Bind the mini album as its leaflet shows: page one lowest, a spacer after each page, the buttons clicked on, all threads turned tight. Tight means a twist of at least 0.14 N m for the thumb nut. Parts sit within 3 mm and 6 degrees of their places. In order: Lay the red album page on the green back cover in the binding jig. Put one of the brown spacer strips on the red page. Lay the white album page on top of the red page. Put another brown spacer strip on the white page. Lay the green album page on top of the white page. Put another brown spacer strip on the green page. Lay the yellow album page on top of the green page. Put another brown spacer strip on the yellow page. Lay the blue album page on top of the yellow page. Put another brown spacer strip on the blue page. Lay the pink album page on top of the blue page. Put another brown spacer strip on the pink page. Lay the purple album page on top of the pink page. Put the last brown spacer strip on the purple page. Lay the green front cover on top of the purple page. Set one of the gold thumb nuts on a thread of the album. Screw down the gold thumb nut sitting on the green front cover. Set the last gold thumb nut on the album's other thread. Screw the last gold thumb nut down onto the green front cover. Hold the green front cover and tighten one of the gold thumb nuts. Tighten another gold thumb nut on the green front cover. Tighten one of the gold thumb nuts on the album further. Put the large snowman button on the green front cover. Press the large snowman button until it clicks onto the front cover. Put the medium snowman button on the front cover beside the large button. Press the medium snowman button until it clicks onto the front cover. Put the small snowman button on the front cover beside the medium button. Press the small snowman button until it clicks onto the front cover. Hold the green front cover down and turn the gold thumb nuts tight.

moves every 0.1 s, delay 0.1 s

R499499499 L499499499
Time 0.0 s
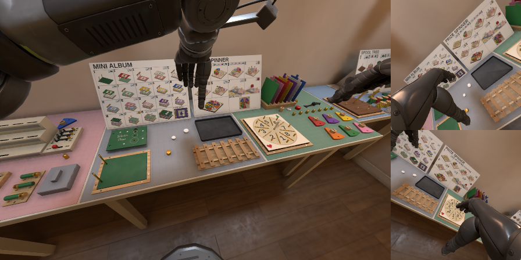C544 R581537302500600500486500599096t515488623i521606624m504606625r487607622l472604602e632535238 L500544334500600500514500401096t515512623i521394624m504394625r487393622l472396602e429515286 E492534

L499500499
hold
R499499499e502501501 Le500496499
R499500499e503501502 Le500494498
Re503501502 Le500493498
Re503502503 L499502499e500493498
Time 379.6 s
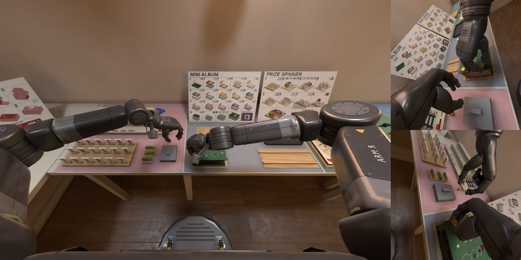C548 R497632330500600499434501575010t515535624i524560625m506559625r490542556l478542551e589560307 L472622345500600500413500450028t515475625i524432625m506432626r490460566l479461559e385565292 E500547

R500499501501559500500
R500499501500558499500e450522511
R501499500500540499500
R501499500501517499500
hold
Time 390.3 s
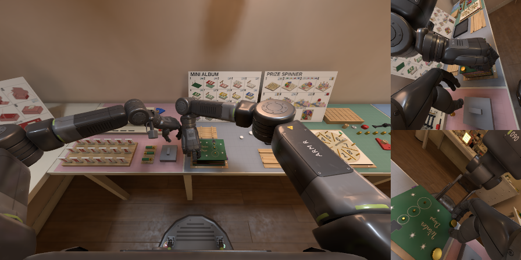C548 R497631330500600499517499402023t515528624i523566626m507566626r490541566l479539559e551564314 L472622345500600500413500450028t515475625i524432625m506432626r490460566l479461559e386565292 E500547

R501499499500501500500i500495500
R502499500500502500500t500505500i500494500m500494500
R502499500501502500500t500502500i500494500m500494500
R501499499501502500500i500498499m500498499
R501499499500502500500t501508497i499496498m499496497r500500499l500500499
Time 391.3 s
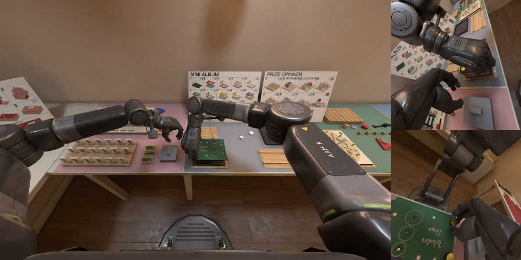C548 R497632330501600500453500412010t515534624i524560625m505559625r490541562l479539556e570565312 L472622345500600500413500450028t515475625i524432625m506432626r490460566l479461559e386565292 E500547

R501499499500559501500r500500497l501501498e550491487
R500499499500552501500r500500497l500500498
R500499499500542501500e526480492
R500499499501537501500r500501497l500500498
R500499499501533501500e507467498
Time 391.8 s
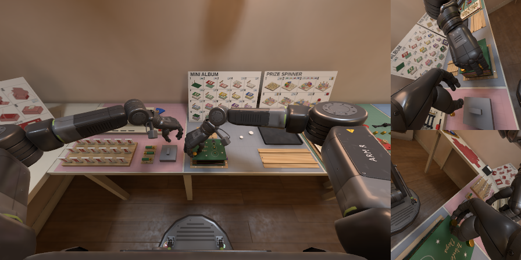C548 R497632330501600499402501479010t515534624i524560625m505558625r490541559l479540553e586559308 L472622345500600500413500450028t515475625i524432625m506432626r490460566l479461559e385565292 E500547

R500499499500529501500
R500499499500525500500r499501499l500501499e499481500
R500499499500523500500e504501498
R500499499500524500500
R500500499500527500500
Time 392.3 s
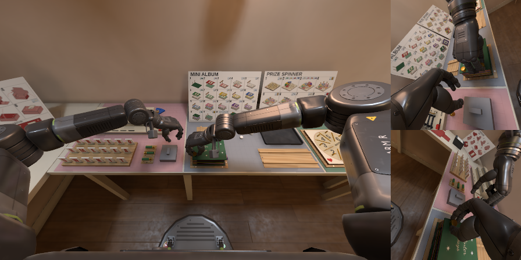C548 R497632330500600500405500531010t515534624i523560625m505558625r490542557l478541551e589549308 L472622345500600500413500450028t515475625i524432625m506432626r490460566l479461559e386565292 E500547

R500500499500534500500
R500499500501540500500
R500499500501546500500e485528505
R500500500500553500500
R500500500500558500500e458524512
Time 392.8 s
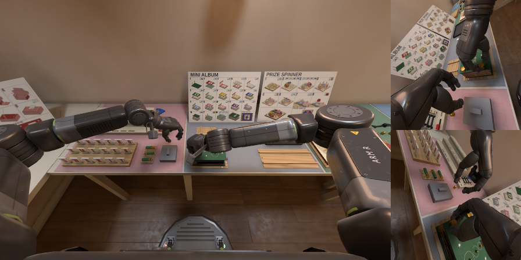C548 R497632330500600499453500588010t515533624i523559625m505558625r490542556l478541551e584565309 L472622345500600500413500450028t515475625i524432625m506432626r490460566l479461559e385565292 E500547

R500499501501559499500
R500499500501546499500
R500499500501523499500
hold
hold
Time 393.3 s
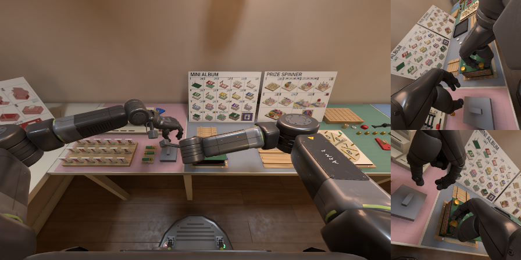C548 R497632330499600501526500597011t513533624i523558625m505558625r490542556l478541551e569574311 L472622345500600500413500450028t515475625i524432625m506432626r490460566l479461559e386565292 E500547

hold
Rt502509498i499496499m500497499
R501499500499499499500t499500500i500499500m500499500
R501499500499498499500t500499500i500501500m500501500
R501500499500494500500t500499500i500502500m500502500
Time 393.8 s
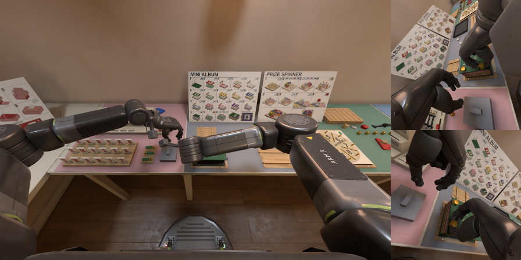C548 R497632330500600500525500597013t513530624i523559625m505559625r490542556l478541551e569573311 L472622345500600500413500450028t515475625i524432625m506432626r490460566l479461559e386565292 E500547

R501500499500474500500t501499500i500503500m500503500e522487498
R501500499500453500500t501498500i500503500m500503500
R502499499500443500500t500497500i500504500m500504500e546475490
R503499498499441500500t499497499m500503500
R502499498499446500500e529471491
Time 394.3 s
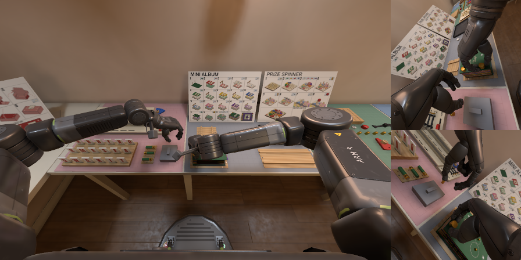C548 R497632330501600500457500590020t514528624i523563625m505563625r490542556l478541551e583566309 L472622345500600500413500450028t515475625i524432625m506432626r490460566l479461559e386565292 E500547

R501499499500451501500i500501500m500501500r500499501l500499501
R500498499500458501500t500501500i500501500m500501500r500500503l500499503e498458502
R500498500500469501500m501502500r500499504
R501498501500476501500t501501501l500500503
R501498501500479501500i500501500l500500503e496492501
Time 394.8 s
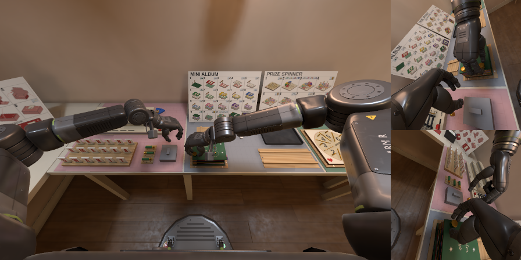C548 R497632329500600500406501535023t514527624i523565625m506565625r490541560l478540554e588547308 L472622345500600500413500450028t515475625i524432625m506432626r490460566l479461559e386565292 E500547

R500498501500479500500r500500502e505517499
R501499499500479500500e508534498
R501500498500473500500r500500502l501500502e506545497
R501499499500465500500r500500502e498550497
R501499499500460500500r500500502
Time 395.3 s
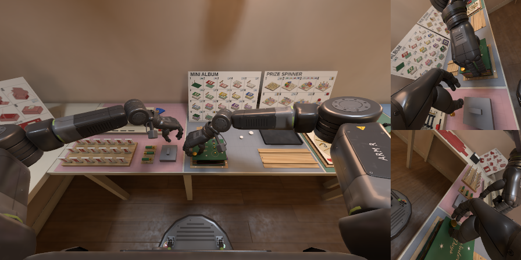C548 R497632330500600500402500482024t514527625i523566625m506566625r490541563l478540558e588563307 L472622345500600500413500450028t515475625i524432625m506432626r490460566l479461559e385565292 E500547

R500499499500454500500r500500502l500499501
R500499499500446500500r500500502
R500499499500442500500
R500499499500441500500l501499501e443499513
R500499499501440499500r500499501e442491510
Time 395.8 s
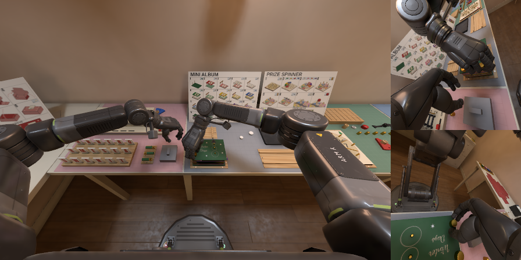C548 R497632330499600499450499413024t515527625i523566625m506566625r490541565l478539559e572569311 L472622345500600500413500450028t515475625i524432625m506432626r490460566l479461559e386565292 E500547

R500499499501442499500e445487506
R501498500501460499500
R502499500501484498500
hold
hold
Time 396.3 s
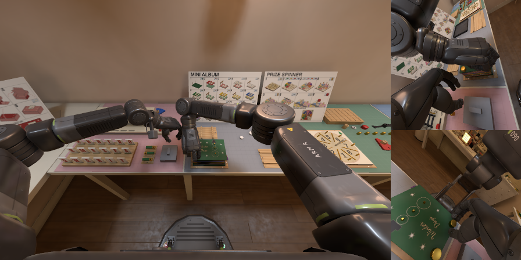C548 R497632330500600499517499402024t515527625i523566625m506566625r490540566l479539560e551566314 L472622345500600500413500450028t515475625i524432625m506432626r490460566l479461559e386565292 E500547

R501499500
hold
Rt500505500i500496500m500496500
R501499499500501500500t500506500
R501499499i500496500m500496500
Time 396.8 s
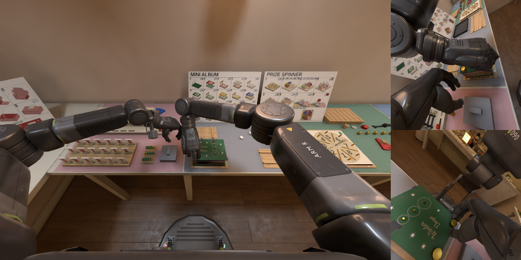C548 R497632330501600500517499401018t515531625i523563625m506563625r490540566l479539560e551566314 L472622345500600500413500450028t515475625i524432625m506432626r490460566l479461559e386565292 E500547

R501499499500502501500t500506500i500495500m500496500
Rt500500499m500496500
R501499499500502500500i501500500m500498500
R500499499501511500500t501508498i500498499m500498499r500500499
R500500499501532500500t502516496i499495498m500496498r500500497l500500498e526503499
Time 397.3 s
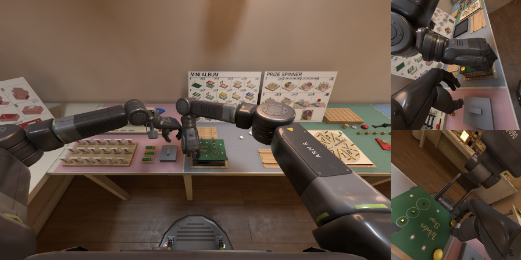C548 R497632330500600500508500400014t515532624i524561626m506560625r490540566l479539560e553566314 L472622345500600500413500450028t515475625i524432625m506432626r490460566l479461559e386565292 E500547

R502500499500550500500t502520494i498491497m500494497l501500497
R502499499500558501500r500500497e554504493
R501499498500559501500t504517494i498490497m499493497r500500497l501501497
R501499498500560501500r500500497e555497486
R500499498500556501500r500500497l500500498
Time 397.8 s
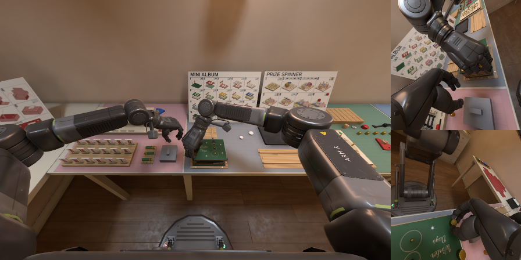C548 R497632330501600500426501433010t513535624i524561625m506559625r490540562l479539556e573568311 L472622345500600500413500450028t515475625i524432625m506432626r490460566l479461559e386565292 E500547

R500499498500546501500r500500497l500500498e532483490
R499499498500538501500
R499499499501535500500m500495498r500501497l500501498e513472497
R500499499501531500500
R500499499500528501500e499473501
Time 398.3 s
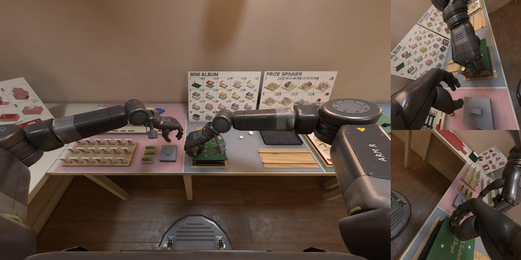C548 R497632330501600500400501506010t513534624i524560625m506559624r490540558l479540553e589558307 L472622345500600500413500450028t515475625i524432625m506432626r490460566l479461559e385565292 E500547

R499499499500526501500t505518494r500501499l500501499
R499499498500525500500
R499500498500528500500
R499500499500535500500r499501499l500501499
R499499499500541500500
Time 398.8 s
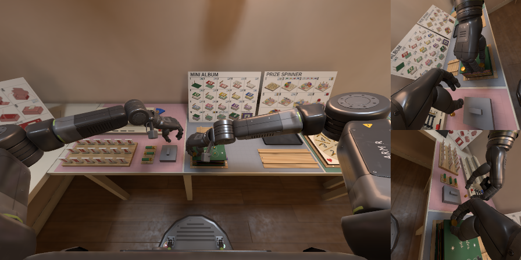C548 R497632330500600499420501560010t513534624i524560625m506559625r490541557l478541551e590557306 L472622345500600500413500450028t515475625i524432625m506432626r490460566l479461559e385565292 E500547

R499499500501546500500e484528505
R499500500501554500500
R499500500501559500500e457526512
R499499501500560500500
R499499501500546499500t507518494r500501500
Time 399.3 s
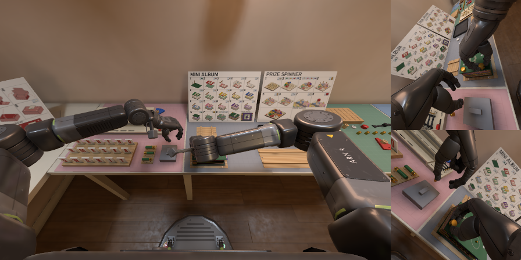C548 R497632330499600500495500600010t513534624i524560625m506559625r490542556l478542551e579569310 L472622345500600500413500450028t515475625i524432625m506432626r490460566l479461559e385565292 E500547

R500499500500523498500
R500499500
hold
hold
R500499500500500500500t504509498i499496499m500497499 Lt500499500i500501500m500501500
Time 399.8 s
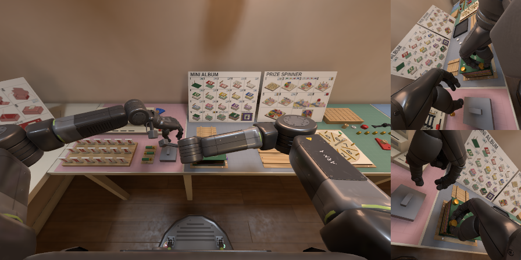C548 R497632330500600500526500597011t513534624i524559625m506559625r490543556l478542551e569574311 L472622345500600500413500450028t515475625i524432625m506432626r490460566l479461559e386565292 E500547

R500499501500499500500t499500500i500499500m500500501
Rt500499500i500501500m500501500
R500499500500499499500t500499500i500502500m500502500
R500496499500498499500t501499500i500503500m500503500e500494502
R501491499t501499500i500504500m500503500
